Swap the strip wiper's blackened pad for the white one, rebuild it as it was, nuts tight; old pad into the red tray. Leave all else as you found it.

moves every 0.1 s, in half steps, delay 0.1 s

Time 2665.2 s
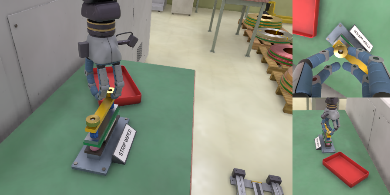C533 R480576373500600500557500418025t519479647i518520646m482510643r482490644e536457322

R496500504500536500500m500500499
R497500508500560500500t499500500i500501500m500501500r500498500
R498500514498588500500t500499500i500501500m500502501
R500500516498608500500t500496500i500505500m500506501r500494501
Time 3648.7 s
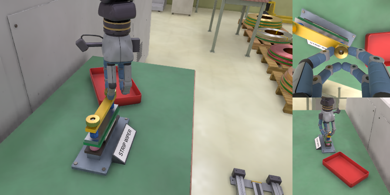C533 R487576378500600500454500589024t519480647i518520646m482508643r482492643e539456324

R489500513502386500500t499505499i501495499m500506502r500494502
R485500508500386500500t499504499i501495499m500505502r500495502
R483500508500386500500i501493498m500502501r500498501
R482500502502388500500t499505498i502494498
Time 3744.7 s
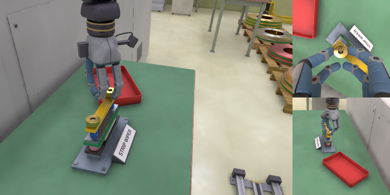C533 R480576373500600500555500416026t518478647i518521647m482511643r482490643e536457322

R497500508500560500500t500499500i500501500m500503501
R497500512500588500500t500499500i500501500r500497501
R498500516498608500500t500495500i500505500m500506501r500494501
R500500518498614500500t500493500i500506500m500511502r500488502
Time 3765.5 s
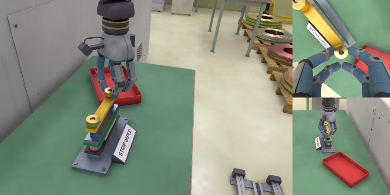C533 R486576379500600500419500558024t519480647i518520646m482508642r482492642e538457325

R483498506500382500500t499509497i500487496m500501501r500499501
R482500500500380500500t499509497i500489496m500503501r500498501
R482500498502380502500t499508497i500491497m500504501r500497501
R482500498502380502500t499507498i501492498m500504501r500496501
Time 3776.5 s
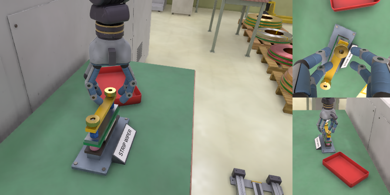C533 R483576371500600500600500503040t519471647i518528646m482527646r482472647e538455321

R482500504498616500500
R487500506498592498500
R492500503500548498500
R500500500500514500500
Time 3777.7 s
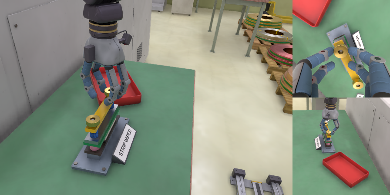C533 R481576372500600500583500445027t519478647i518522647m482521646r482479647e537456322

Rt500505498i500495498m500495498r500505498
Rt500509496i500489496m500490496r500510496
Rt500513495i500484494m500486495r500514494
Rm500489496r500511496
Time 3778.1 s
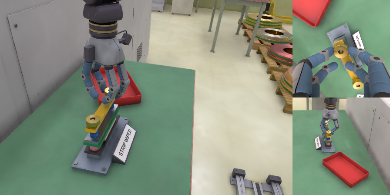C533 R481576372500600500583500445025t519479646i518520646m482512643r482489643e537456322

R500500500500496500500t500513496i500483495m500493498r500508498
R502500498500486500500i500484494r500503499
R504498498500468500500
R508498497500450500500t499512496m500498499r500501499
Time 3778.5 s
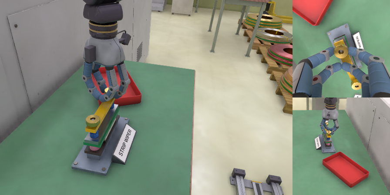C533 R481576372500600500589500454024t519480647i518520646m482507642r482494642e537456321

R512500497502426500500t499510496i500486495m500499500r500499500
R516500498502402500500t499509497i500487496m500501501r500498501
R516498500502388500500i500488496m500502501r500498501
R516500502500382500500i500487496m500501500
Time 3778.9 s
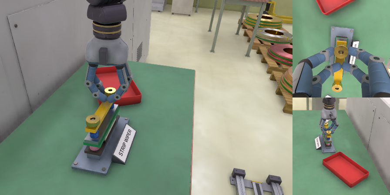C533 R484576372500600500600500504024t519480647i518520646m482508643r482492642e538455321

R515500506500382500500
R514500513500380500500i500487496
R512498515500380502500t500508497m500501500
R510498515500380502500
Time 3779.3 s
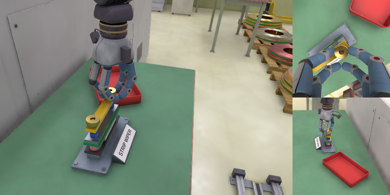C533 R487576374500600500556500583024t519480646i518521646m482508642r482491643e540455322

R508500515502382500500
R502500518502382500500
R498500518502380500500i500486495m500499500r500501500
R498500516500380500500t499509497i500486495
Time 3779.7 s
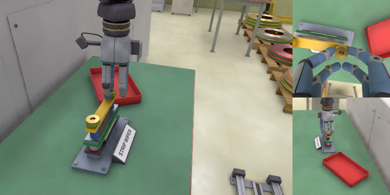C533 R488576377500600500478500597024t519480646i518521646m482509643r482491643e540455323

R492500515500382500500i500485495
R491500513502382500500r500501499
R487500512502380500500
R483500508502380500500t499508497i501487496r500499500
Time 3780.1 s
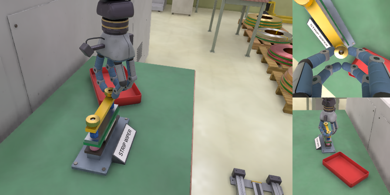C533 R486576379500600500419500559024t519481646i518520646m482508643r482493642e539457325

R483500508500380500500
R482500502500382500500t499507498i501490497m500503501r500497502
R482500498502382502500t499509497i501488496m500501500r500499500
R483500496502380502500t499510497i501487496m500499500r500501500
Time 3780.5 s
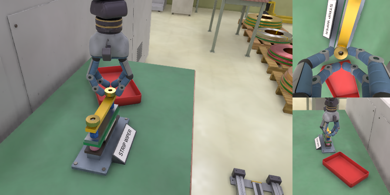C533 R482576380500600500405500470024t519479647i518520646m482510643r482491643e536458326

R485500490500380500500t499509497i501488496m500499500r500501500
R485498490502380500500t499510496i501487495m500498499r500502499
R490500485502382500500t499510497i501487496
R490498485502382502500t499509497i501488496m500500499r500501500
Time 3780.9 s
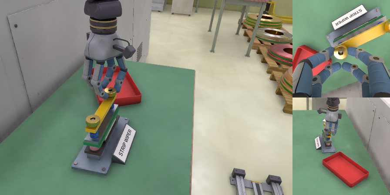C533 R480576378500600500458500409024t519480647i518520646m482508642r482492642e535458325

R494500483500382500500i501488496m500501500
R502500480500380500500i501487496r500499501
R502500482500392500500t499510497i501487496m500500501
R505500487500414500500t499508497i501490496m500502501r500498500
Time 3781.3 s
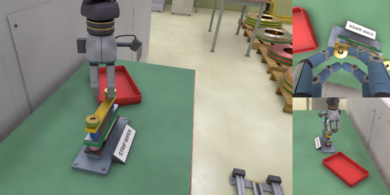C533 R479576374500600500536500407025t519479647i518520646m482509642r482492643e536457323

R501500492500444500500t499510497i501488496m500500501r500499500
Ri501488496
Ri501489496
Ri501487495m500499499r500502499
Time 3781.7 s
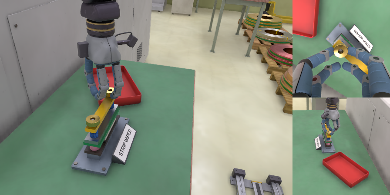C533 R479576373500600500557500418024t519480647i518520646m482509643r482492643e536457322

Ri501488496r500501500
R500500500500502500500t500505499i501494498
R500500500500508500500t500500499i500500501m500501501r500499500
R498500502500520500500t500499500i500501500r500498500
R498500504500534500500m500502501
R497500508500558500500t500499500i500501499m500502500r500498500
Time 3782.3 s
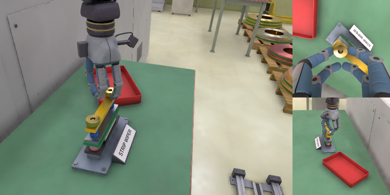C533 R479576373500600500549500413027t519478647i518521647m482509643r482491643e536457323

R498500514500588500500i500501500m500502500r500498501
R498500516498608500500t500496500i500505500m500506501r500494501
R502500518498614500500t500493499i500508500m500514502r500486502
R504500518500616500500t500495500i500506501m500515503r500485503
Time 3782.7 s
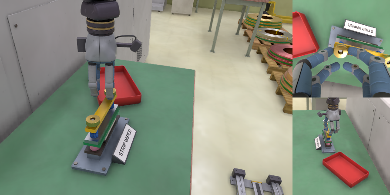C533 R479576376500600500489500401033t519475647i518524646m482513644r482487643e535458324

R508502515500616500500i500503500m500512502r500488502
R512500513498616500500t500501500m500507501r500493502
R514500513498616500500
R515500508498616498500
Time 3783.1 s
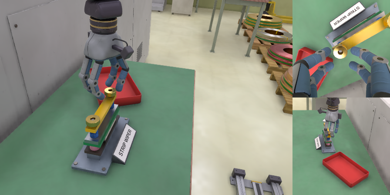C533 R481576379500600500420500439040t519471647i518528646m482527646r482474646e536458326

R517502504500616498500r500499500
R518500502500616500500
R518500498500616500500
R516500496498616500500
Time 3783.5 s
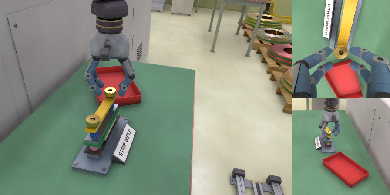C533 R484576380500600500401500516040t519472647i518528646m482527646r482472646e538457325

R515500492498616500500
R513500488500616500500
R510500485500614500500
R507500487498590500500
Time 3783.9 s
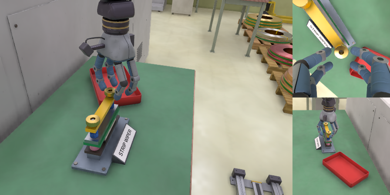C533 R487576378500600500444499583040t519472647i518528646m482528646r482472646e540456324

R503500494498548500500
hold
R500500500
R500500500500500500500
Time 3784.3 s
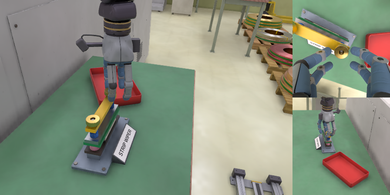C533 R488576377500600500472500596040t519472647i518528646m482528646r482472646e540456323

hold
R500500500
Rt500503500i500497500m500497500r500503500
Rt500507500i500494500m500494500r500505500
Rt500505500i500490500m500491500
Rt500505500i500496500m500496500r500505500
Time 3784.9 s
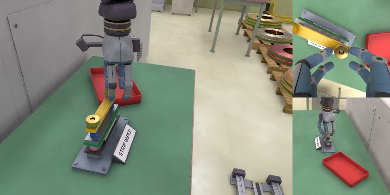C533 R488576377500600500472500596030t519477647i518523646m482523646r482476646e540456323

Rt500505500i500499500m500496500r500505500
Rt500504500i500501500m500498500r500505500
Rt500502499i500494498m500496499r500503499
Rt500506497i500487496m500491497r500508497
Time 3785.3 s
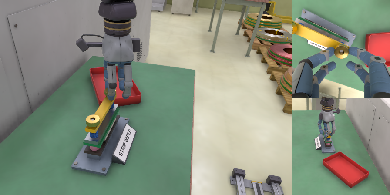C533 R488576377500600500472500596027t519480647i518523647m482519646r482481646e540456323

Rt500510496i500481494m500486495r500513495
Rm500487495r500512495
R500500500500494500500t500511496i500481494m500491497r500509497
R500500502500486500500i500482494
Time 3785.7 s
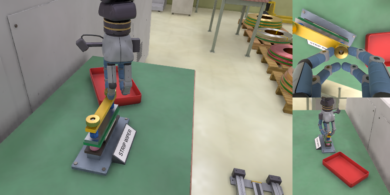C533 R488576377500600500472500596024t519480646i518521646m482506642r482492642e540456324

R498500504500470500500
R497498506502450500500
R495498509502428500500
R491500511500410500500
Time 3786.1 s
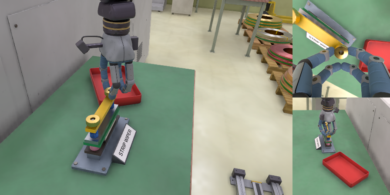C533 R487576378500600501442499581024t519480646i518520646m482506642r482493642e539456324

R489500509500398500500
R487500508502394500500i500484495m500498500r500501500
R487498508502394500500
R487500506500394500500t498510497m500499500
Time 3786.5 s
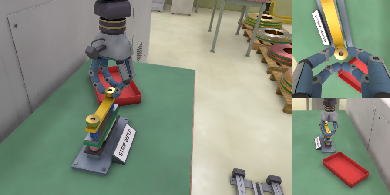C533 R484576379500600500405500532023t520481646i518520646m482506642r482492642e538457325

R484500504500394502500t499509497i501486495m500500499r500500499
R484500502502394502500i501487496m500501500r500499500
R484498498502394502500t499508497i501488496m500502500
R485500492502396500500i501487496
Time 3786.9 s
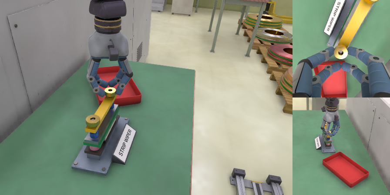C533 R481576379500600500412500452023t520480646i518520646m482507642r482491642e536458326

R485500492502396500500t499509497i501487496m500499500
R489500489502394500500t499511496i501486495m500498499r500502499
R492498487500394502500t499513496i501484495m500496499r500503499
R492498487500394502500t498512496i501484494
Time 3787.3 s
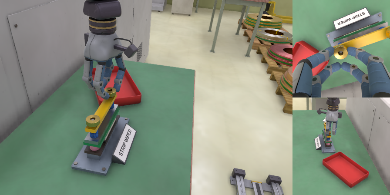C533 R479576377500600500467500406024t519479646i518519646m482506642r482492642e535458325

R498500484500394500500i501484494
R500500484502394500500t499511496i502485494m500499499
R500500484502404500500t499510497i502487495m500501500r500500501
R505500487500420500500i502488496r500499500
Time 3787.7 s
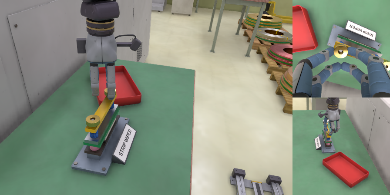C533 R479576375500600500530500404024t519479646i518520646m482506642r482492642e535458323

R503500492500446500500t499510497i502488496m500501501
R502500496500474500500i502488496r500499500
Rt499509497i502489496
Ri502489497m500501500
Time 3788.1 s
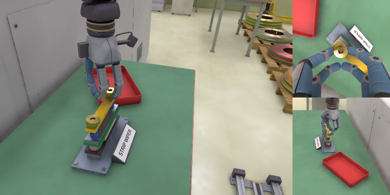C533 R480576373500600500558500418024t519479647i518520646m482508643r482491643e536457322

Ri502489497r500499501
R500500500500504500500t500505499i501494499
R498500500500508500500t501500500i500499500m500499500r500501500
R498500502500520500500t500499500i500501500m500500501r500500499
R496500504500534500500m500501500r500499499
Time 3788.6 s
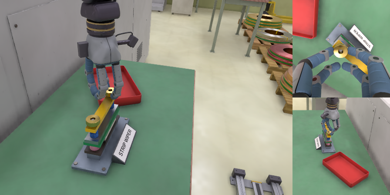C533 R479576373500600500555500416026t519478647i518520647m482508643r482491643e536457322

R497500508498560500500t500499500i500501500m500502500
R497500512498588500500m500502500r500498501
R500500516500608500500t500495500i500505500m500506501r500494501
R500500518500614500500t500492499i500507499m500515502r500487502
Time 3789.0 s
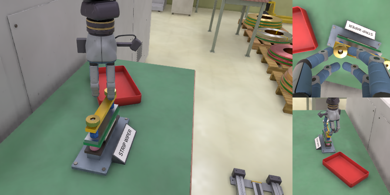C533 R479576376500600500499500400030t519476647i518522647m482510643r482489643e535458324

R504500518500616500500i500506500m500516503r500486503
R508502515498616500500t500498500r500488503
R512500513498616500500t500502500i500501500m500507501
R514500513498616500500m500504501r500496501
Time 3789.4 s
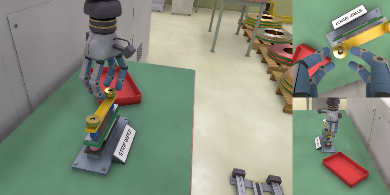C533 R480576379500600500427500432041t519471647i518528647m482525646r482474646e536458325

R515500508500616500500
R517502506500616498500
R518500502500616498500r500499500
R518500498498616500500
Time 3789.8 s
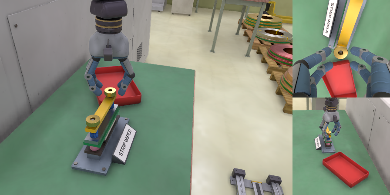C533 R484576380500600500400500506040t519472646i518528646m482528647r482473647e537458326

R515500494498616500500
R515500492498616500500
R513500488500614500500
R511500487500614500500
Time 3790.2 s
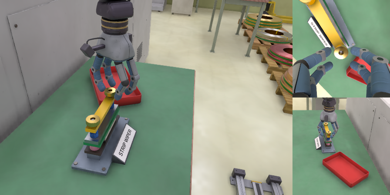C533 R487576379500600500436500577040t519472646i518528646m482528647r482472647e539456324

R506502483500616498500
R504500483498616500500
R500500482498616500500
R498500482498616500500
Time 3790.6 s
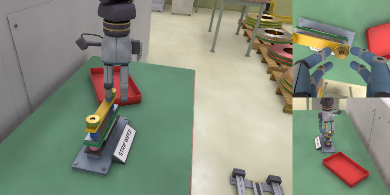C533 R488576375500600500511500599040t519472646i518528646m482528647r482472647e540455322

R494500483500616498500
R490498485500616500500
R486500487500616500500
R485500492498616500500
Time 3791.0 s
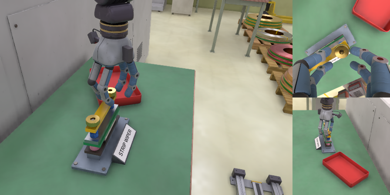C533 R486576372500600500580500560040t519472646i518528646m482528647r482472647e540455321

R483502494498616500500
R484500498498616500500
R484500500500616500500
R484500504500616500500
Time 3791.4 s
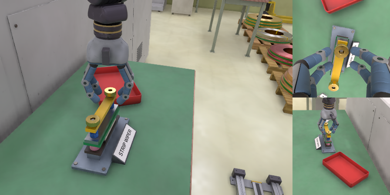C533 R483576372500600500599500483040t519472646i518528646m482528647r482472647e538455321

R486500504498592500500
R492500503498550500500
hold
hold
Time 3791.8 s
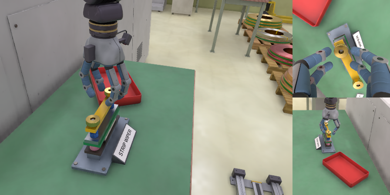C533 R481576372500600500583500444040t519472646i518528646m482528647r482472647e537456322

hold
Rt500503500i500497500m500496500r500503500
Rt500507500i500495500m500495500r500505500
Rt500505500m500495500
Rt500505500i500495500m500495500r500505500
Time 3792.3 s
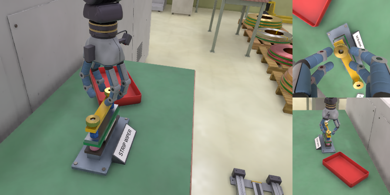C533 R481576372500600500583500445031t519477646i518524646m482524647r482476647e537456322

Rt500505500i500495500m500495500r500505500
Ri500495500r500505500
Rt500503499i500496499m500496499r500503499
Rt500506497i500490496m500491496r500508497
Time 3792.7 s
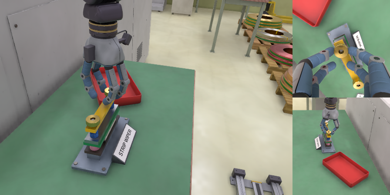C533 R481576372500600500583500445027t519479647i518522647m482519647r482481646e537456322

Rt500511496i500484494m500486494r500513495
Rt500511496m500487495r500512495
R500500500500494500500t500513496i500483495m500491497r500510497
R502500498500486500500
